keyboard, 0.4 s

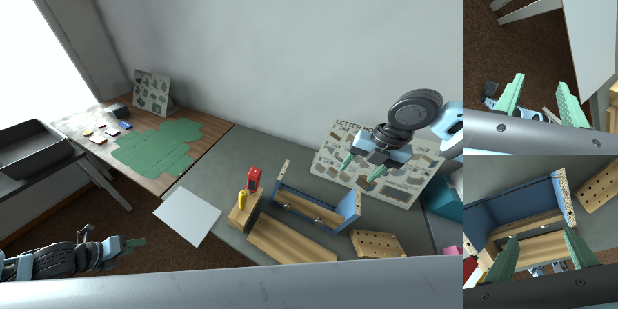R 380 368 296, 0 100 0, 81 1 -59, 62. L -336 610 161, 39 83 40, 80 -52 30, 46. Base. Head -3 45. Camera 1425, 0 70 71, 100 0 0

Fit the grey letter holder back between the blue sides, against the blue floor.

L> d9 w5 i4 q3 l6
